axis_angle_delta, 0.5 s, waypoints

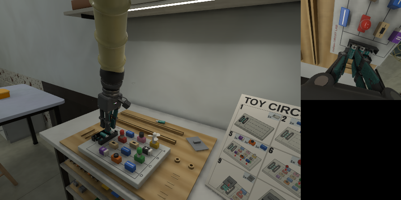R 753 -353 884, 11 20 -97, -89 46 0, 17. Camera 196 -602 1213, 93 12 -35, 13 -99 1

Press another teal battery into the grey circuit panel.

position: -0.3 -0.5 -0.8; rotation: -0.89 0.45 0.00 13.2; gripper: 0.6
